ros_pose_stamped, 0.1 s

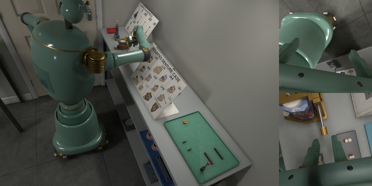R 622 -41 939, 22 41 -88, 89 -46 1, 27. L 113 339 650, -8 -26 -96, 96 24 -15, 110. Base. Camera -390 -881 1744, 57 39 -72, 65 -75 11
right_pose: {position: {x: 0.6218, y: -0.0405, z: 0.9387}, orientation: {x: -0.830, y: -0.503, z: -0.207, w: 0.122}}
right_gripper: {position: 0.0267}
left_pose: {position: {x: 0.1129, y: 0.3387, z: 0.6502}, orientation: {x: 0.604, y: 0.785, z: -0.129, w: 0.047}}
left_gripper: {position: 0.1100}
base: {forward: 0.0000, left: 0.0000, turn_left: 0.000}

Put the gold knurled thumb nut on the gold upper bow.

right_pose: {position: {x: 0.6207, y: -0.0426, z: 0.9382}, orientation: {x: -0.830, y: -0.504, z: -0.206, w: 0.124}}
left_pose: {position: {x: 0.1129, y: 0.3388, z: 0.6501}, orientation: {x: 0.604, y: 0.785, z: -0.129, w: 0.047}}
